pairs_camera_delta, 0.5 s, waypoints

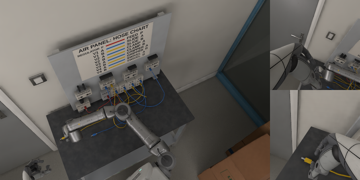R -493 325 1606, -31 61 73, -43 -78 46, 12, tips 16 30 122, 18 71 123, 7 47 80, -11 43 71. L -436 360 1108, 48 -25 84, 82 46 -33, 13, tips 16 -30 122, 18 -72 123, 7 -47 80, -11 -43 71. Base. Camera 1598, 2 -50 -87

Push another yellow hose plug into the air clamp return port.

R: position x=+0 y=-1 z=+2 rotation rx=+0.0 ry=-0.1 rz=+0.2 grip=+1 thumb thumb_x=+0 thumb_y=+0 thumb_z=+0 index index_x=+0 index_y=+0 index_z=+1 middle middle_x=+0 middle_y=+0 middle_z=+0 ring ring_x=+0 ring_y=+0 ring_z=+0 | L: grip=-1 thumb thumb_x=+0 thumb_y=+0 thumb_z=+0 middle middle_x=+0 middle_y=+0 middle_z=+0 ring ring_x=+0 ring_y=-1 ring_z=-1 | base forward=+0 left=+0 turn_left=+0.0
